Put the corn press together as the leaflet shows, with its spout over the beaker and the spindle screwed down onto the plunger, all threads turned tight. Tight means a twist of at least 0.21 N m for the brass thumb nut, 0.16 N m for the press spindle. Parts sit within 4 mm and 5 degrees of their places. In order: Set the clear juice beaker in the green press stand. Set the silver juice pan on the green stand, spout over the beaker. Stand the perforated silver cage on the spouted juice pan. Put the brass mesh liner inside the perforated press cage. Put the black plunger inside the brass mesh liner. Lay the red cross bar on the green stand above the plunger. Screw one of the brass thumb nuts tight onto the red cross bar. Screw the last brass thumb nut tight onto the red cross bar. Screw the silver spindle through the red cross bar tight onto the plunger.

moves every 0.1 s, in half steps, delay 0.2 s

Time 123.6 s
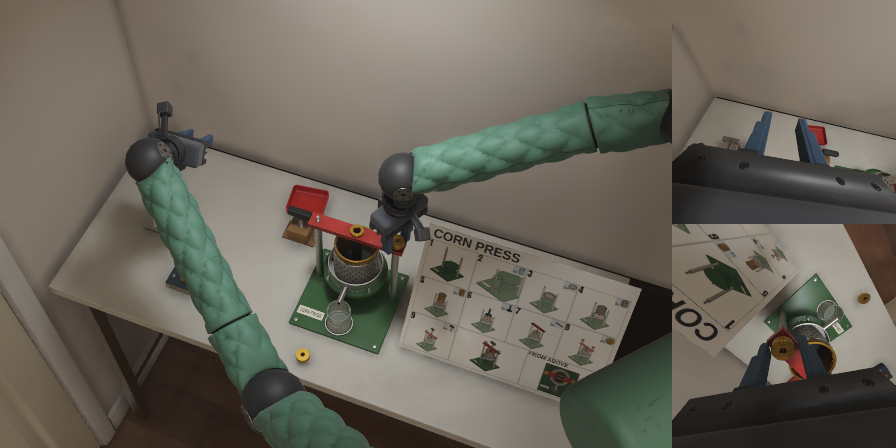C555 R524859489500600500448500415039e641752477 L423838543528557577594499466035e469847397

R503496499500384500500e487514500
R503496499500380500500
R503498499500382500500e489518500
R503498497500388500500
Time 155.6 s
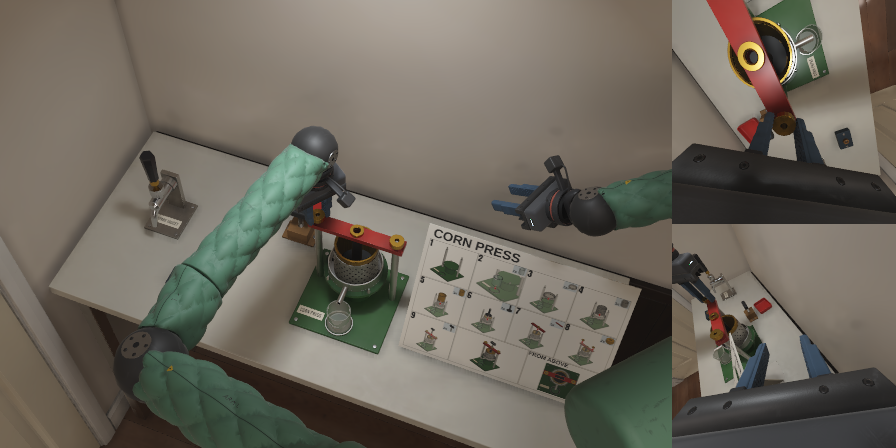C555 R577837503440556557569500573044e719745453 L485858505500600500406501465029e424799393

L499498497502616501500
L499498497502618501500
L499498497499616502500e508484518
L498498499501616503500
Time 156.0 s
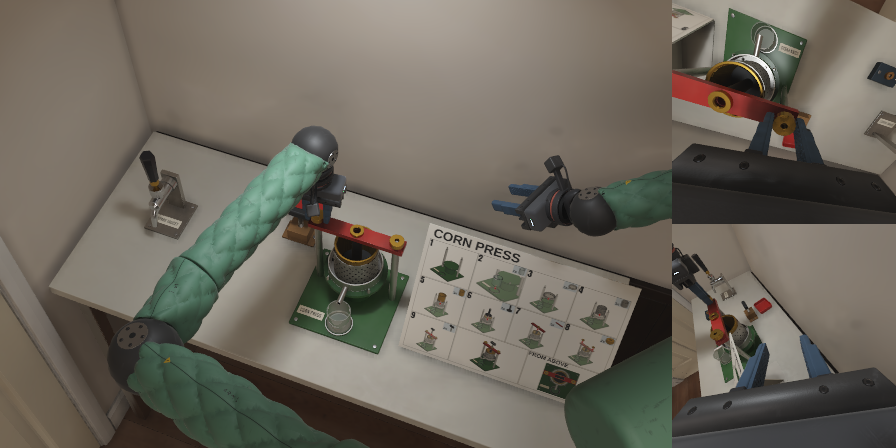C555 R576837503440556557569500573044e719744453 L485858505501600501412500547029e423795393

L498498499502616501500
L498498499502614501500e508484518
L498498499502616501500
L498498499502616501500
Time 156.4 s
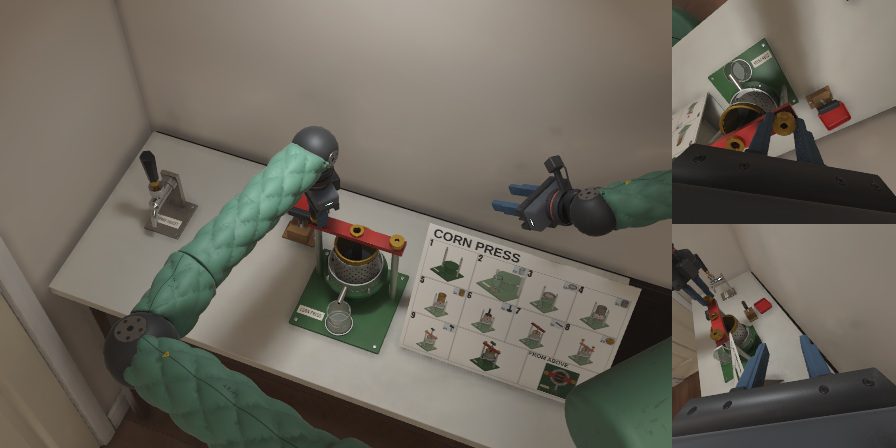C555 R577837503440556557569500573044e719744453 L485858505500600500475500597029e422791394

L498498499502620501500
L498498499502618501500e509488516
L498498499502616501500
L498498499502616501500
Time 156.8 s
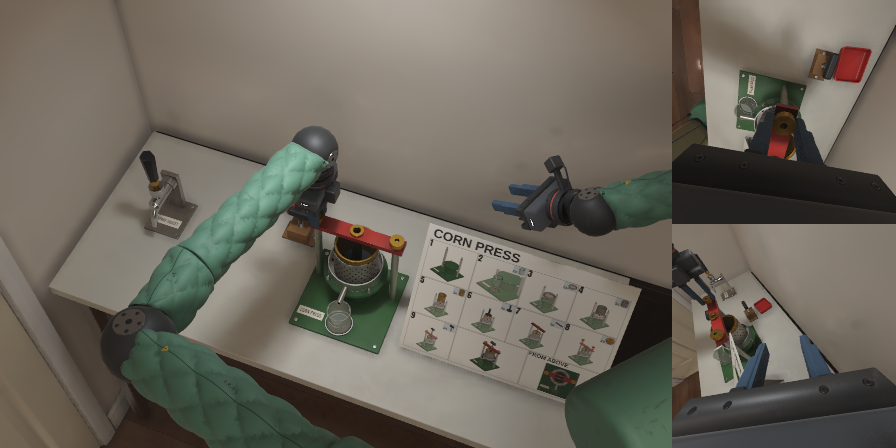C555 R576837503440556557569500573044e719744453 L485858505500600500555500584029e421787395

L498498499502618501500
L498498499502616501500e508488513
L498498499502606501510
L498498499502532501500
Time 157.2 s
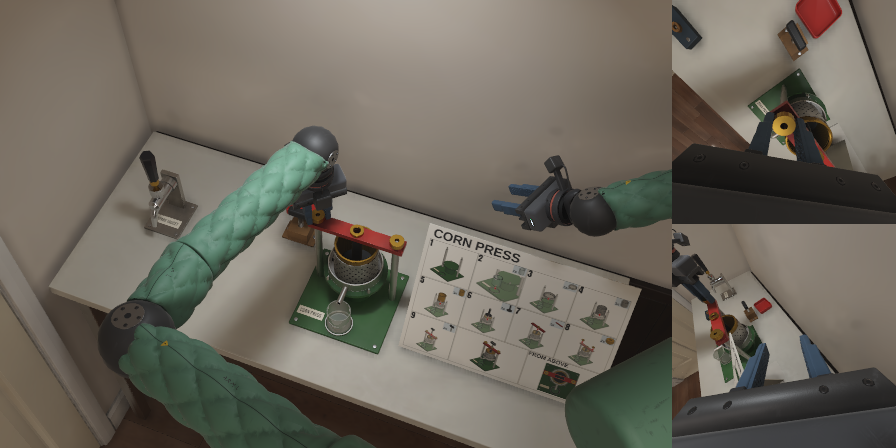C555 R576837503440556557569500573044e719744453 L485858505500600500599500515029e421784396

L500498500502446501500
L501496498500394500500e512518509
L501494496501384498500
L499496496501382498500
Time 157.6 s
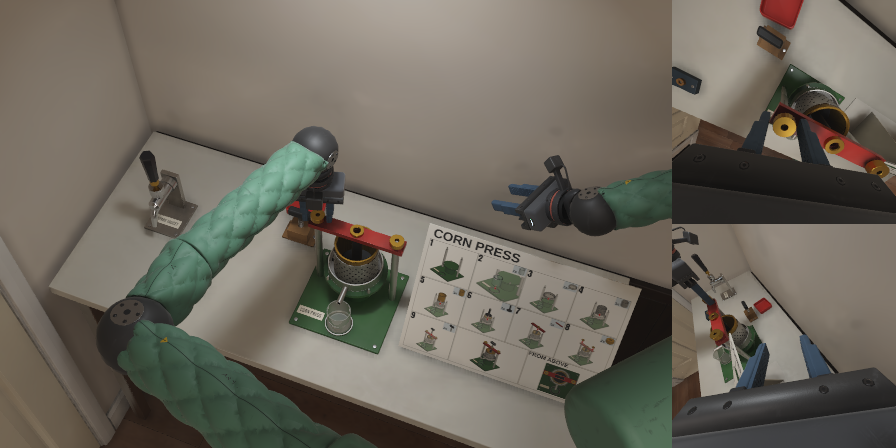C555 R576838503440556557569501573044e719744453 L485858505500600500598500521039e421785396

L499498496500382500500e514520509
L499498497500382500500
L500496500500382500500
L501498498500384500500e515518512
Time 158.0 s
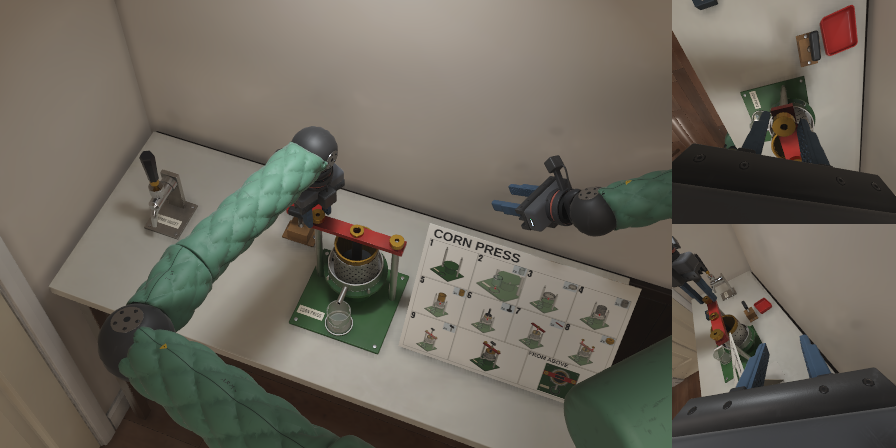C555 R576837503440556557569500573044e719744453 L485858505500600500558500581039e421788395

L501498498500384500500
L499496497500384500500
L499498496500384500500
L499498496500382500500e516522510
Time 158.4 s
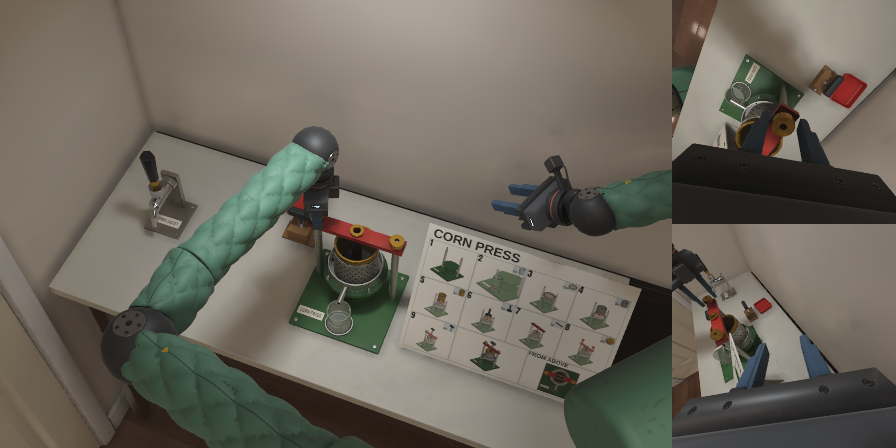C555 R576837503440556557569500573044e719744453 L485858505500600501480499598039e422791394

L501498498501384498500
L501496498501382498500
L501498498500382500500e516524508
L501498498500384500500
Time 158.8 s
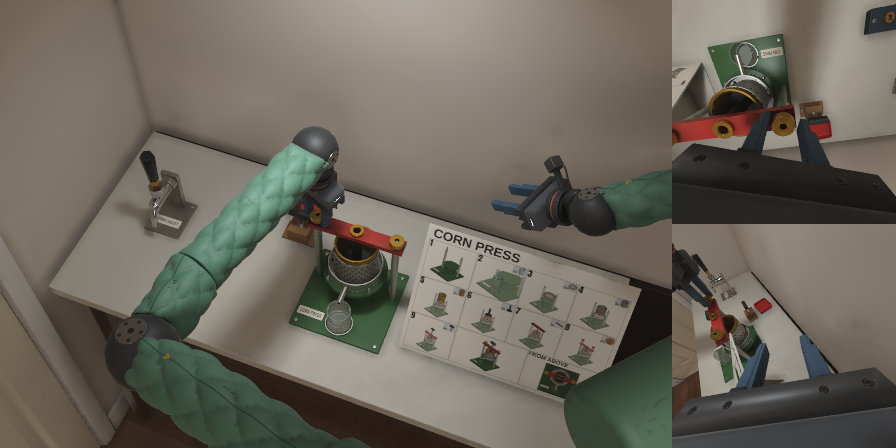C555 R576837503440556557569500573044e719744453 L485858505500600501414500551039e423796393

L501496498500384500500
L499498496501384498500e517524511
L499496497501384498500
L499496497500384500500
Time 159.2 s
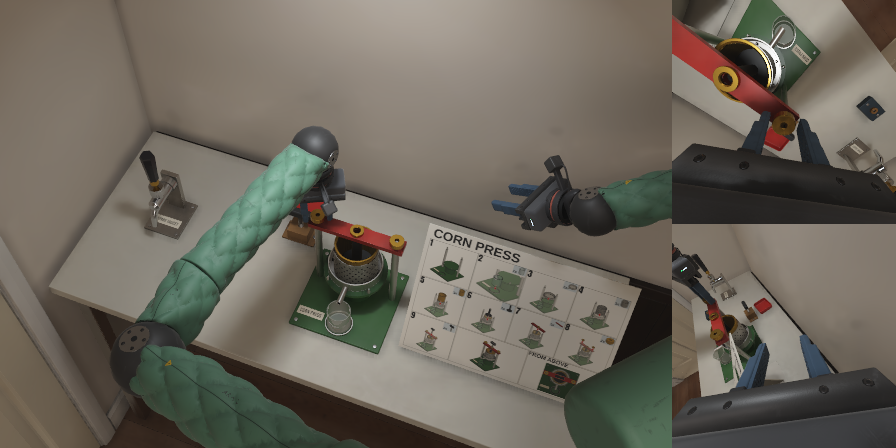C555 R576837503440556557569500573044e719744453 L485858505500600500404500471039e424800393

L501500496500384500500
L501498498500384500500e520528509
L499498497500400500500
L499496497500424500500
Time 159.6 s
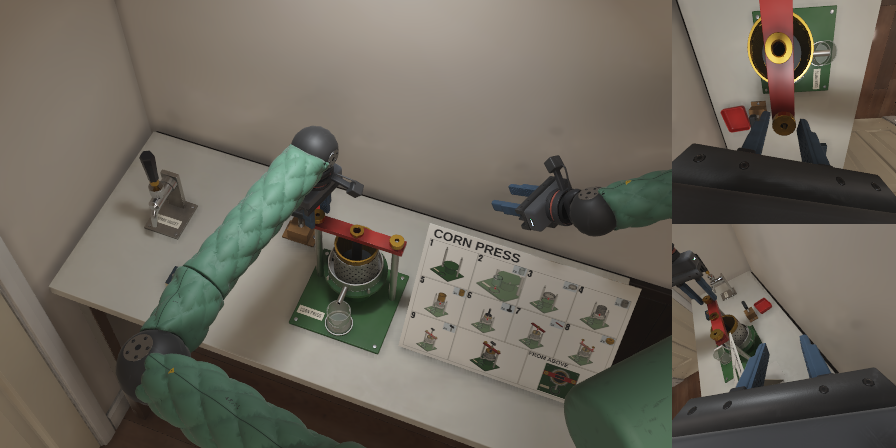C555 R576837503440556557569500573044e719744453 L485858505500600500458500409039e426805392

L501496498500454500500
hold
hold
L499498497502500501500
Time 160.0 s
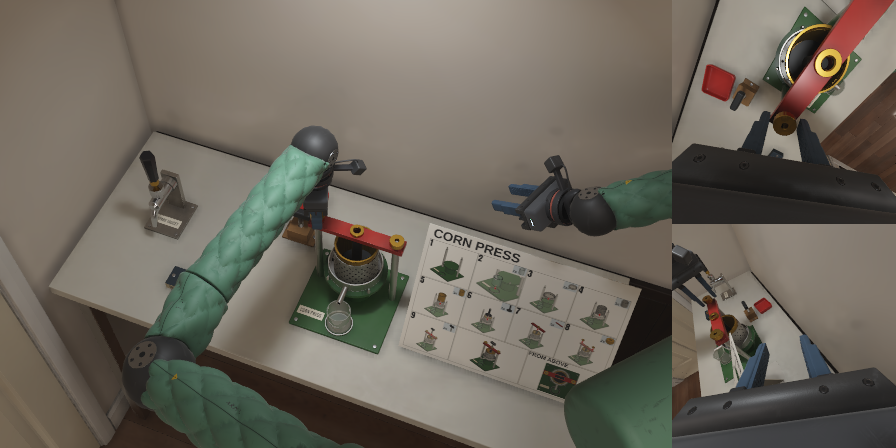C555 R576837503440556557569500573044e719744453 L485858505500600500503500400039e427807392

hold
L499498496500502500485
L501496496500520500500
L501496498500544500500
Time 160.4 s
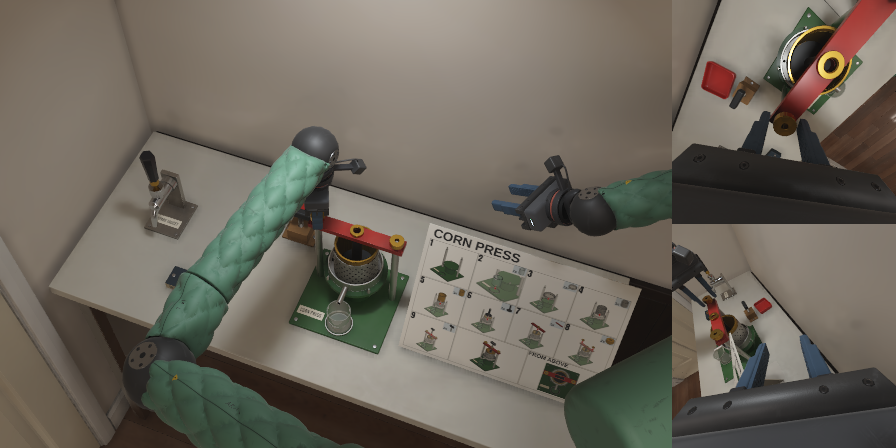C555 R576837503440556557569500573044e719744453 L485858505500600501503501400039e427807391

L499496497500574500500e503480516
L498496499500600500500
L498496499500616500500
L498496499500618500494e503478516
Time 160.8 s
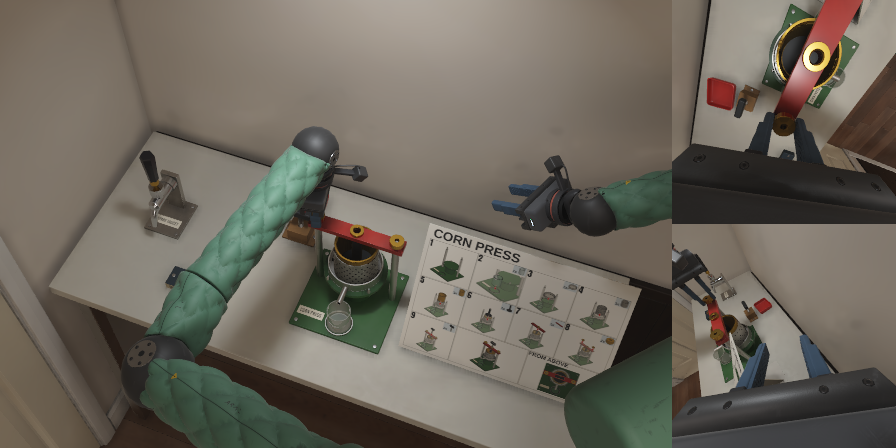C555 R576837503440556557569500573044e719744453 L485858505500600500457500410029e425804392

L498496499502616501500
L498498499502616501500
L498496499502616501500e507482517
L498496499502616501500
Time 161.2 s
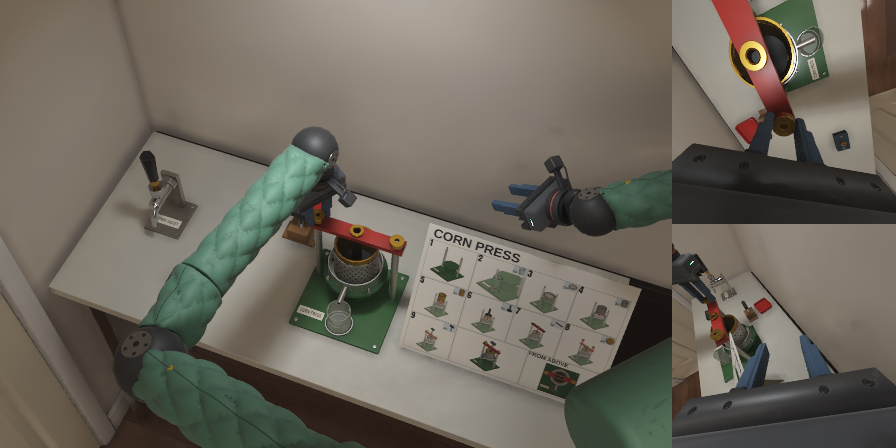C555 R576837503440556557569500573044e719745453 L485858505500600500407500463029e424799393

L498498499502616501500
L500498500501618503500e507480517
L500498500501618503500
L500496500501616503500
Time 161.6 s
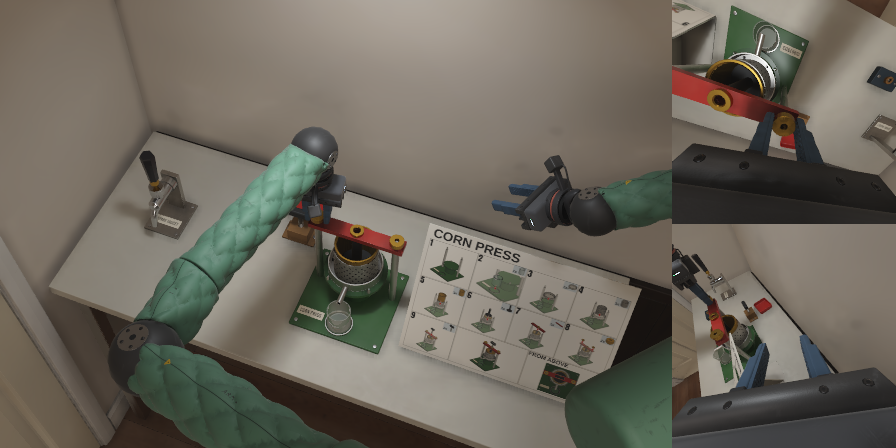C555 R576837503440556557569500573044e719744453 L485858505500600500415500552029e423795393

L498498499500618500500
L498498499500618500500e507486515
L498498499502616501500
L500496500502618501500
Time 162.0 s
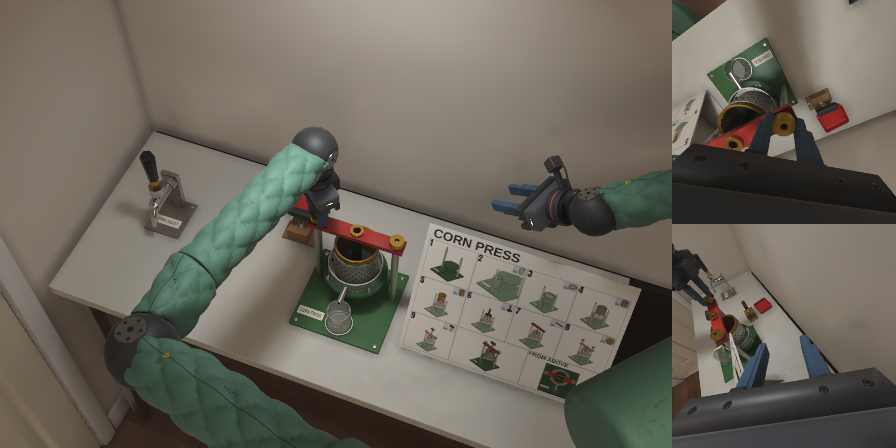C555 R576837503440556557569500573044e719744453 L485858505500600500471500596029e422791394

L500496500502616501500e509488516
L500496500502618501500
L500498500502618501500e507482515
L498498499502616501500
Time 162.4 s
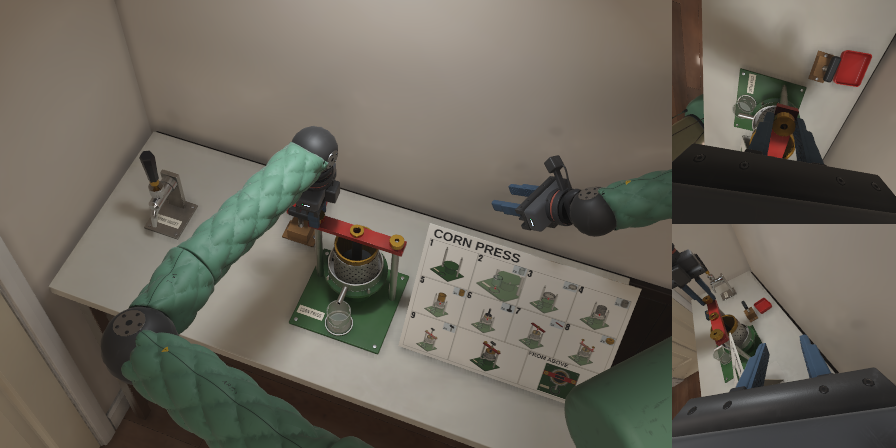C555 R576837503440556557569500573044e719744453 L485858505500600500560500580029e422788395

L498498499502616501500
L498498499502616501500
L499498497502614501510e510494514
L498496499502552501500
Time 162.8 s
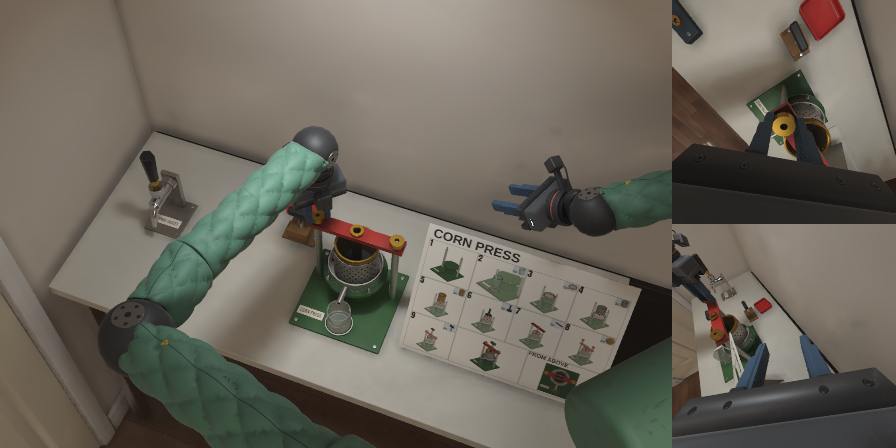C555 R577837503440556557569501573044e719744453 L485858505500600500598500520029e421785396

L498496499502462501500
L501498498500402500500e512516509
L501498496501384498500
L501496496500384500500
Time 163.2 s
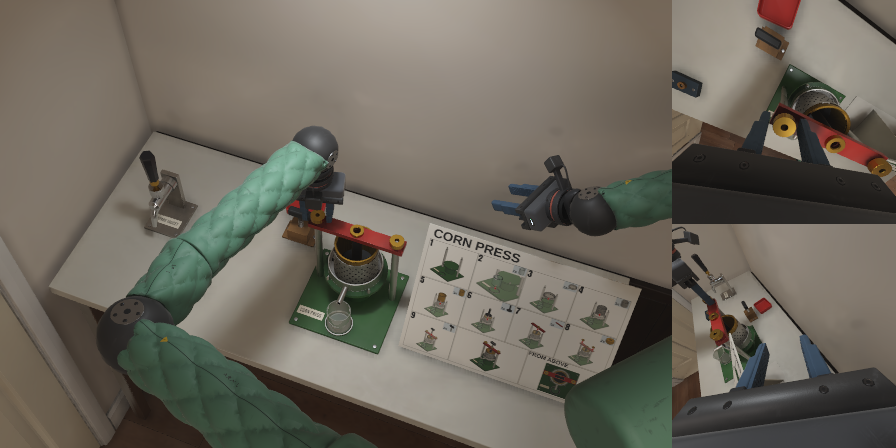C555 R576838503440556557569501573044e719744453 L485858505500600500598500518039e421785396

L499498496500382500500e514520509
L501496498500384500500
L499496497500384500500
L499498497500384500500e514520509
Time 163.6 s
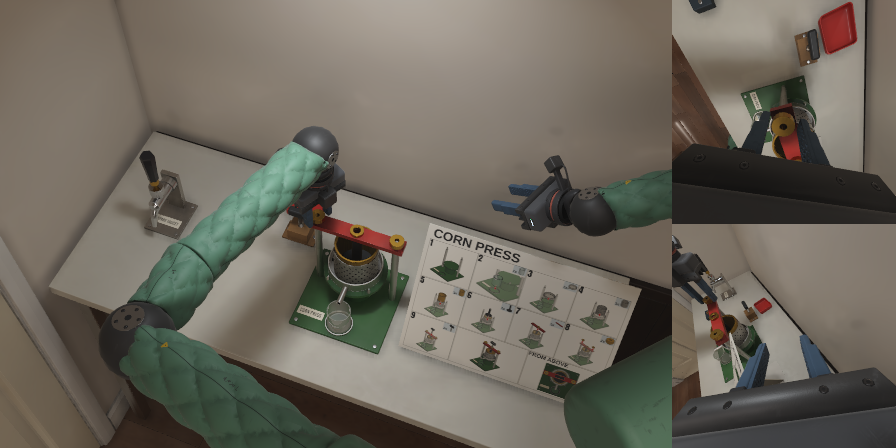C555 R576837503440556557569500573044e719744453 L485858505500600500561500579039e421788395

L499500497500386500500
L501496498500384500500
L501496496500384500500e516524510
L499498496500384500500
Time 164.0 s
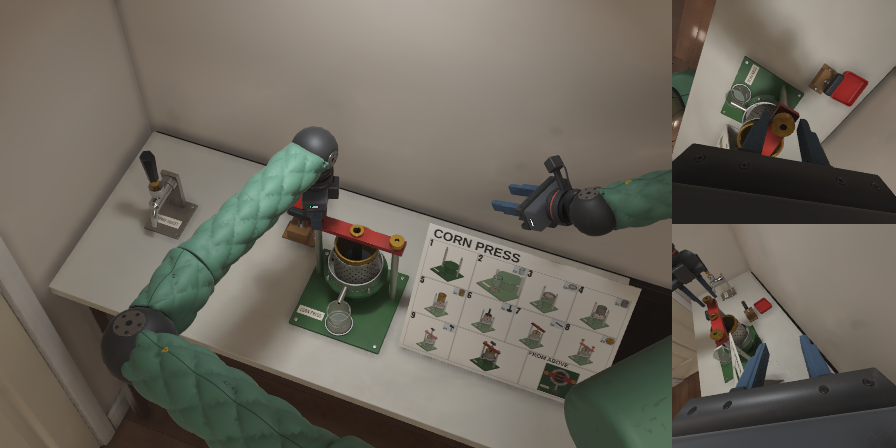C555 R576837503440556557569500573044e719744453 L485858505500600500483500599039e422791394

L499498497501384498500
L501498498501382498500e516522510
L501498498500384500500
L501496498500386500500
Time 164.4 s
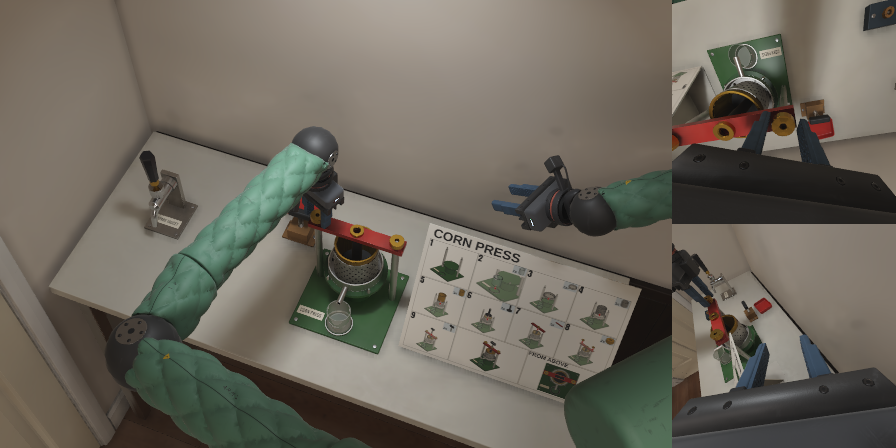C555 R576837503440556557569500573044e719744453 L485858505501600500416500554039e423795393

L501496498500386500500e516524508
L499498496500384500500
L499498497500382500500
L501498498500384500500e520526509
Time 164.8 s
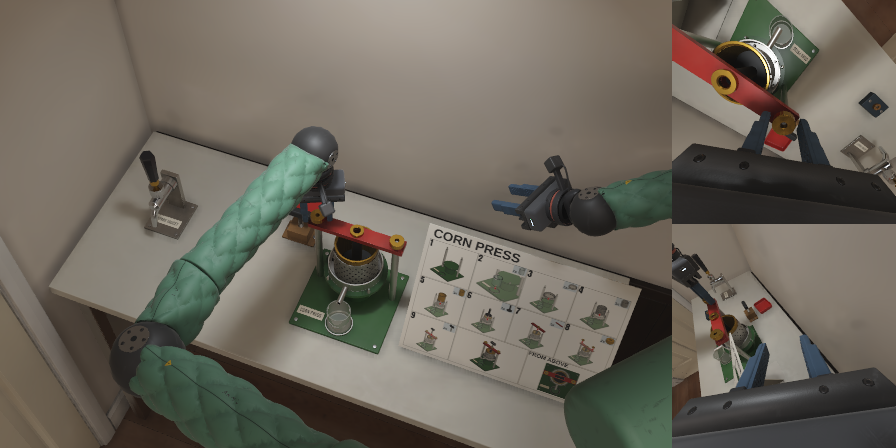C555 R576837503440556557569500573044e719744453 L485858505500600500403500474039e424799393

L501496498501382498500
L499496497501384498500
L499498496500398500500e518524509
L501498498500420500500
